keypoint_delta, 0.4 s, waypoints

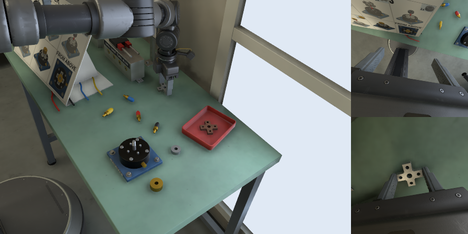R 11 735 918, 0 100 0, 40 0 -92, 59. L -352 399 857, 0 100 0, 63 0 -78, 110. Camera 749, 5 70 72, 100 -7 0

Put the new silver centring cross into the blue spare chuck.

R499488500505500488495500511 L499500500
